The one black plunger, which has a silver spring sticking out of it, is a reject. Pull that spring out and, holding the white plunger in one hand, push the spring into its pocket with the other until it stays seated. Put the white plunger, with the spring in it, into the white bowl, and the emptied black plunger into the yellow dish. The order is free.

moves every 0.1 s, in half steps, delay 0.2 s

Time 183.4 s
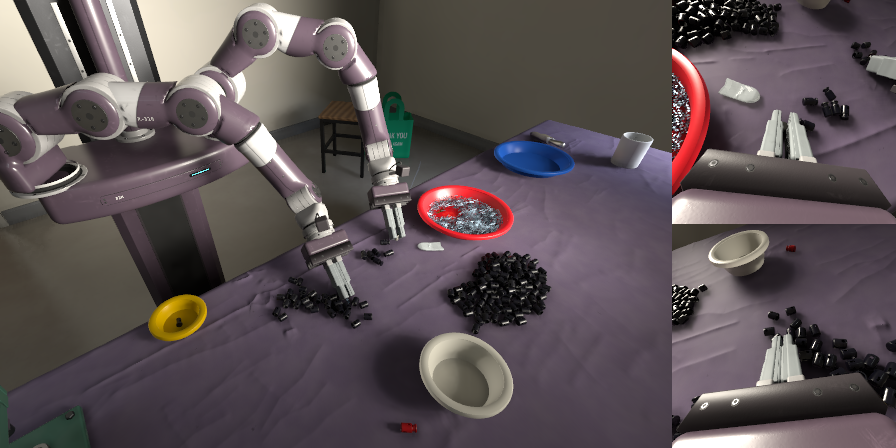C537 R502636369539558428412500452003e435549407 L535634416518565426403500477010e497534459

R491456508489490503500 L475452491497490520500
R486460508482484504500 L466462488496486527500
R480464508476478507500 L462470487494484531500
R477466511473476507500 L460476488493484532500
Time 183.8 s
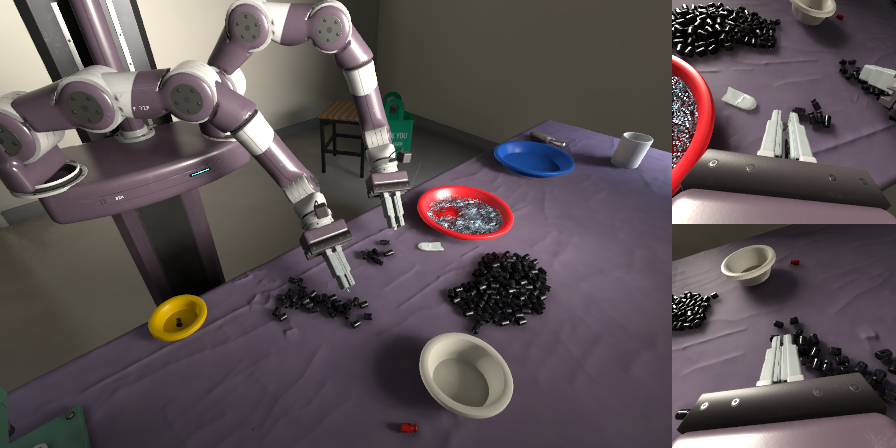C537 R501628370543554427415496447003e434541408 L531624414515565426405489471010e493523458

R476470513472476505500 L460480488493484532500
R476472510472476505500 L459486487493484532500
R477474511472474508500 L459488487493484532500
R477476511472474508500 L459490487493484532500
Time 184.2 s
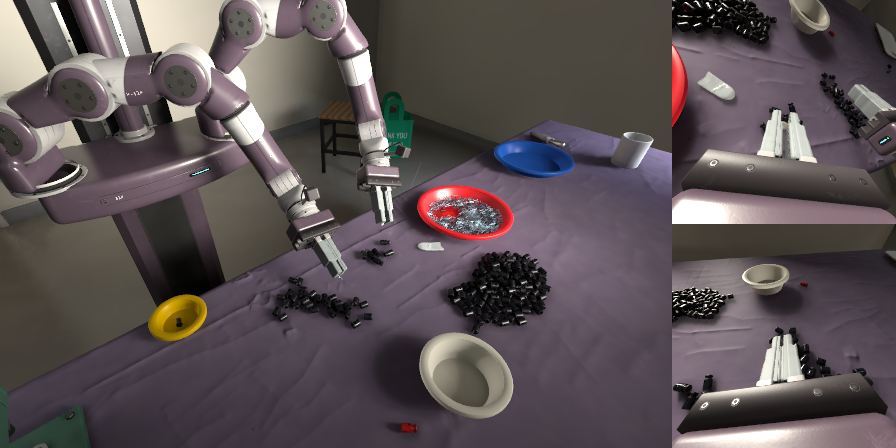C537 R498622372552544427425483436003e432537410 L524620412510565424413469462010e491519457

R476478513470476507500 L459490487493484532500
R476478513472476505500 L459492487494484531500
R476480513473474507500 L460492488494484531500
R477482511473474507500 L460490486493482532500
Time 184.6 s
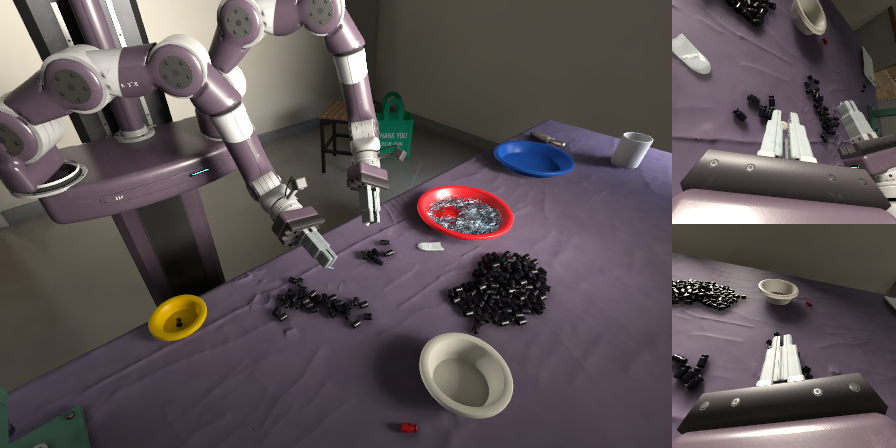C537 R493617375565531431441462428003e430533412 L515618409504562422431445453010e490517456

R479482513472476505500 L460488486493482532500
R477482514472476505500 L459488487493484532500
R474482514472474505500 L460486488493484532500
R476484513470474507500 L460484488494484534500
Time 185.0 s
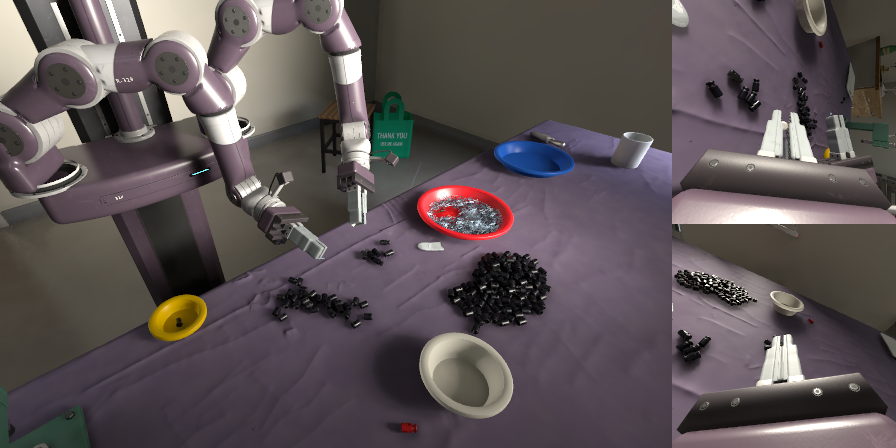C537 R489613377575523438456447427003e429533412 L508617407500559419450430449010e490516455

R477488514473474507500 L460482486494484534500
R476486515473474507500 L460484486494484531500
R476488515472474505500 L462484487494484531500
R476490515472474505500 L462482487493484532500
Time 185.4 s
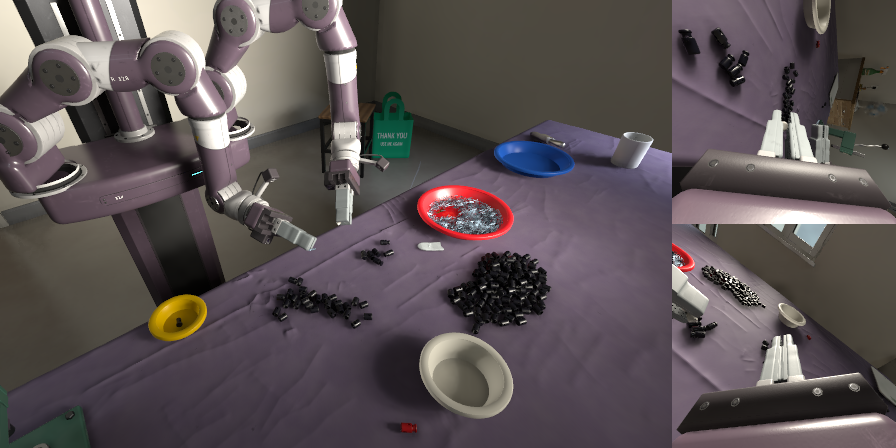C537 R483610381586515451475429434002e428532409 L499613403496554416478418448010e488514453

R476492515472474505500 L459482487493484532500
R476494515473474507500 L462484487493484532500
R476492515473474507500 L462484487493484532500
R476490515470474507500 L463484488493484530500
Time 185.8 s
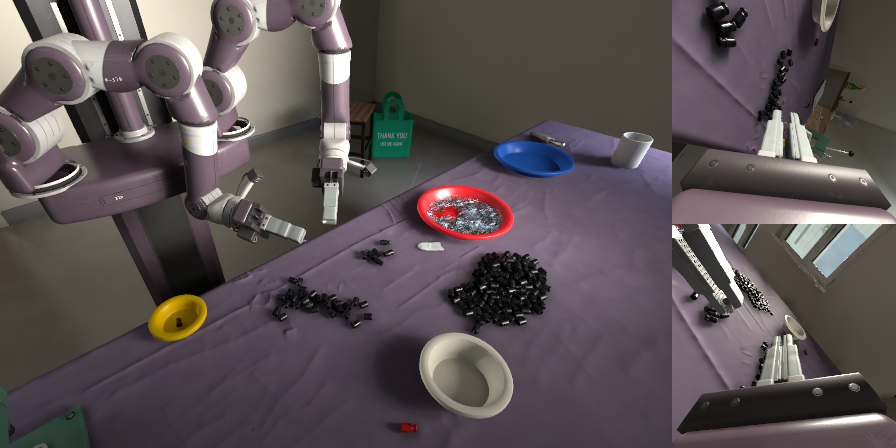C537 R479608384592511464488418445002e428533406 L492611401494550413501413450010e488514452

R474490517470474507500 L470486490496488524500
R474488517473474507500 L479490493497492517500
R480490517476476507500 L487494496497496508500
R489490517479480504500
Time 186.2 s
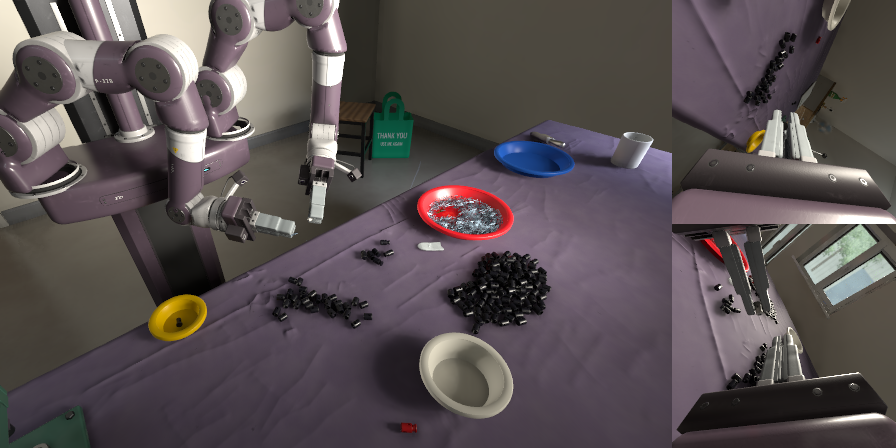C537 R474606388598511481504407464002e427531399 L485608398494544411527414456010e487513451

R501492518486486503500
R511494520
R515496518499498501500
R513496513
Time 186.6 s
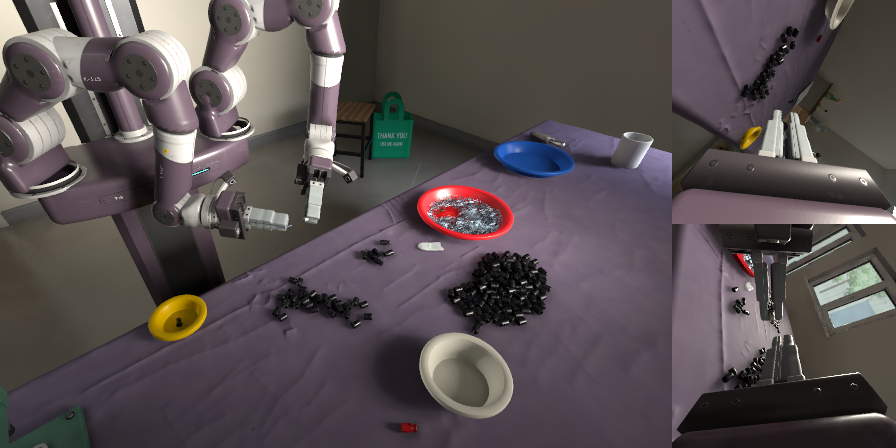C537 R473605392599513492511403477002e426529397 L484607398494543410529415457010e487514451

R506496506
hold
hold
hold
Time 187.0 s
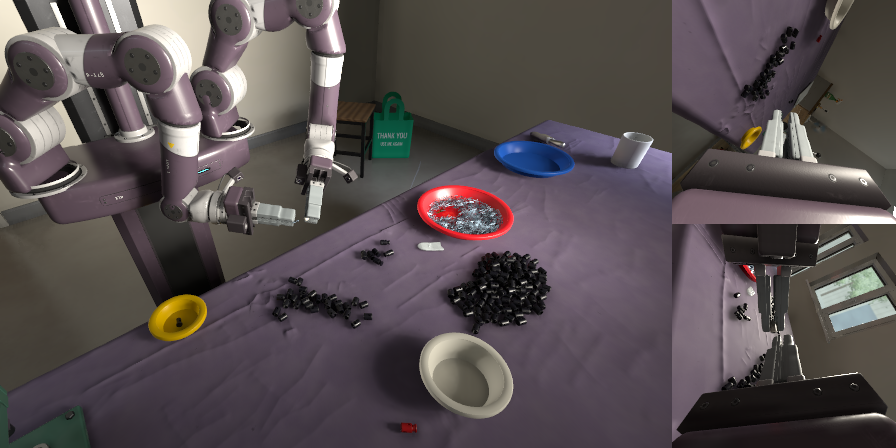C537 R475604394599513492511403477002e426528399 L484607398494543410529415457010e487514451

hold
R500504506
R500510511500500497500
R503512517501500496500
R504512518
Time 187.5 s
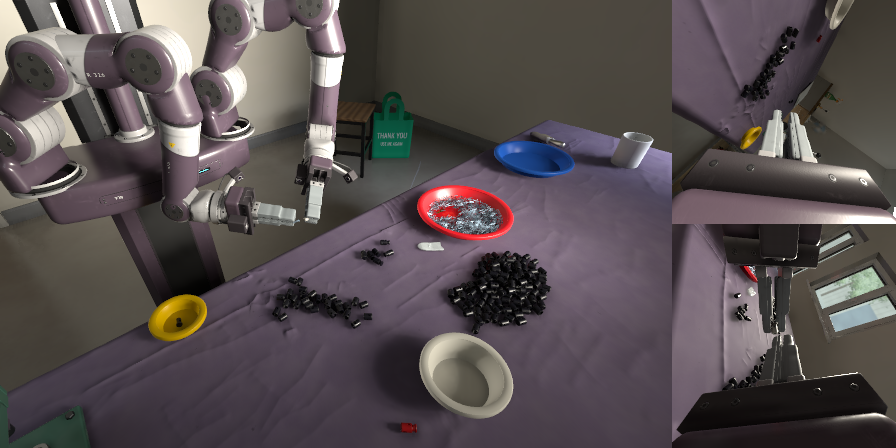C537 R475605396599513492511403477002e427530400 L484607398494543410529415457010e487514451

R504508513
R503502506
R500498503
hold
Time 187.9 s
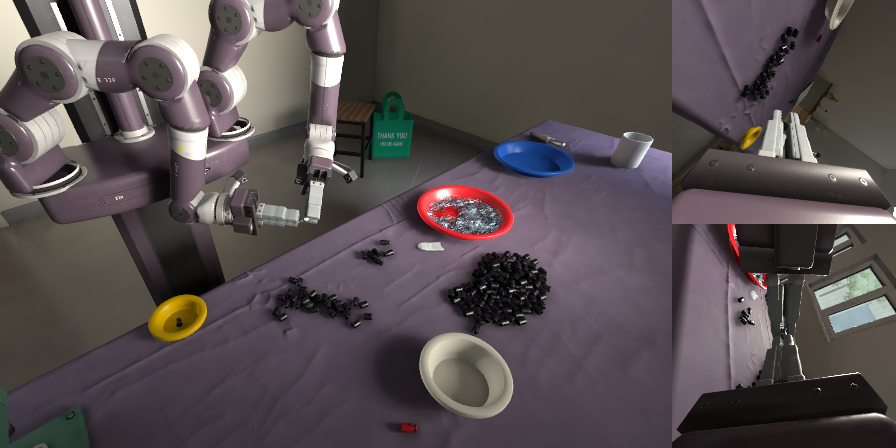C537 R477607398599511492509403477002e428532403 L484607398494543410529415457010e487514451

hold
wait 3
R500498500501502499500
R503498503
R503498503
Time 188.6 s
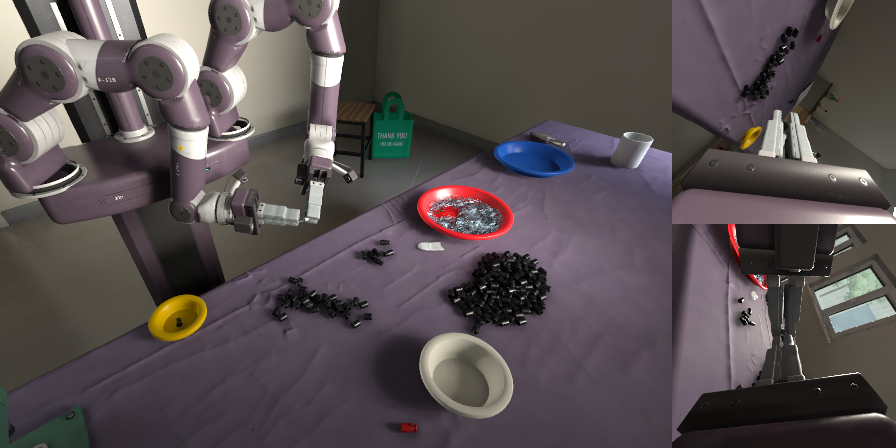C537 R477607398599511492509403476002e428532404 L484607398494543410529415457010e487514451

R501498504
hold
hold
R499498504
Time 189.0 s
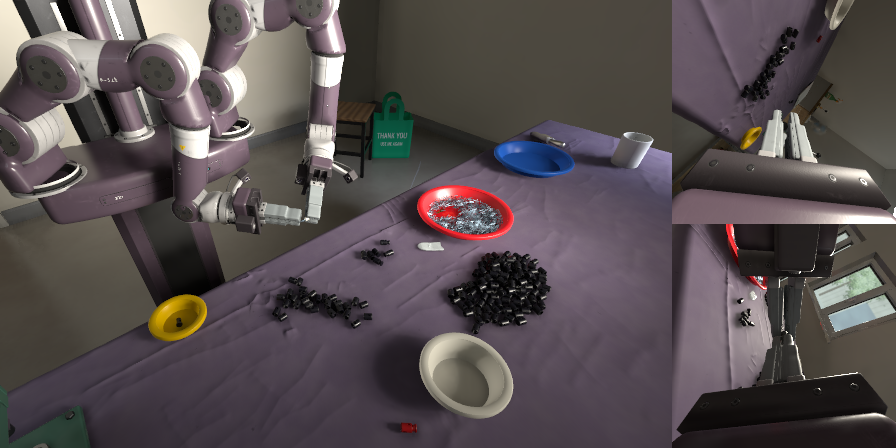C537 R478607399599511491509403476002e428532404 L485607398494543410529415457010e487514451

R499496504500494497500
R500496503501484496500
R500498500501478496500
R500500497500476494500
R501500499501482496500
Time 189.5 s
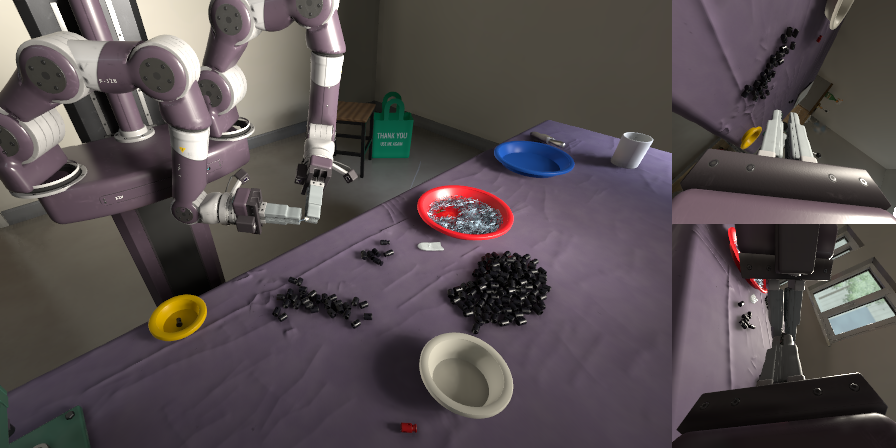C537 R478607399600509499509403476003e428534399 L485607398494543410529414457010e487514451

R501498501
R503498503
R503498503
R503498503
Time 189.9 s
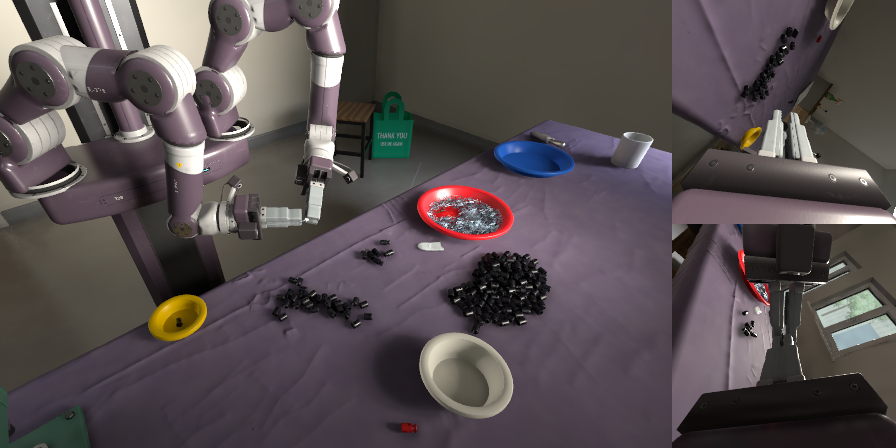C537 R478607399599507509509403476003e428535394 L484607398494543410529415457010e487514451

R503498503
R497498500 L497498500500500500500
hold
hold
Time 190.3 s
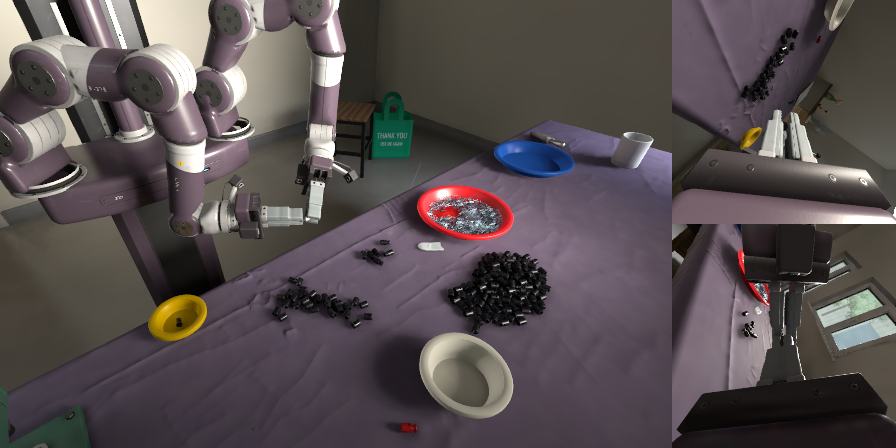C537 R479607400599507508509403476002e428535394 L485607398494543410529415457010e487514451

hold
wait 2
R497498500500500500513
hold
hold
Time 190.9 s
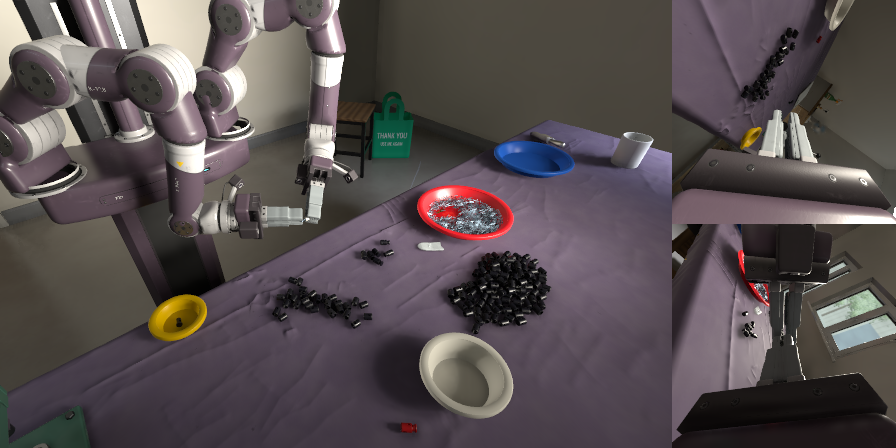C537 R479607400599507509509403476002e428535394 L485607398494543410529415457010e487514451

hold
hold
R493500496
R487500490
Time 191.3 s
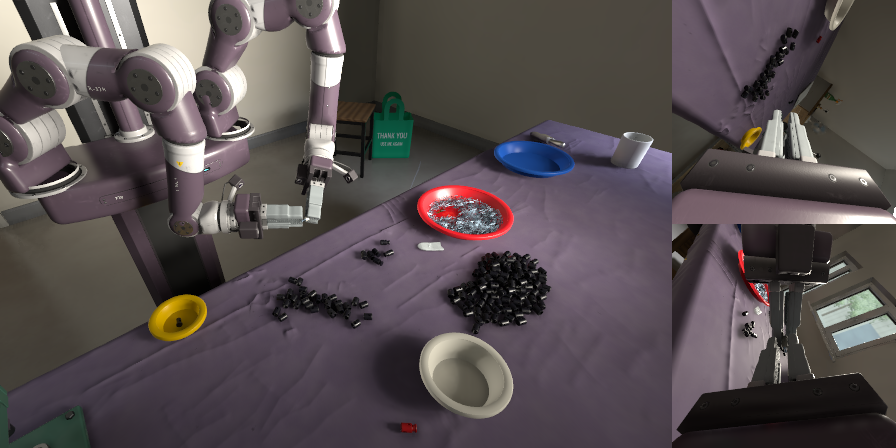C537 R479607400599507509509403476015e428534394 L485607398494543410529415457010e487514451

R480500486
R479500484
R485500490
R492500494
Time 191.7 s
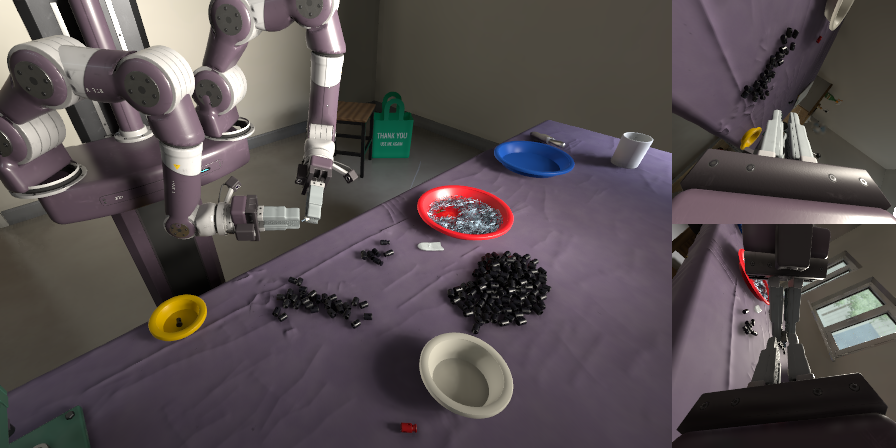C537 R477607398599507509509403476015e428535392 L485607398494543410529415457010e487514451

hold
hold
hold
R489494500 L503500492501502496500
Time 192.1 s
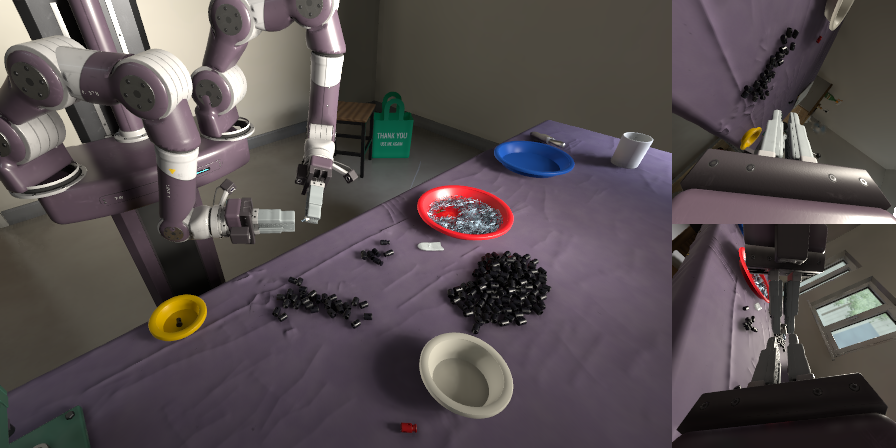C537 R475608396599507509509403476015e427536390 L485607398494543410529415457010e487514451

R477490500 L510502485501506490500
R460486497 L520504472502510482500
R446480494 L531504461504512476500
R439478493 L537506452506514472500
R441478494e480494480 L540508449506516469500e499500476
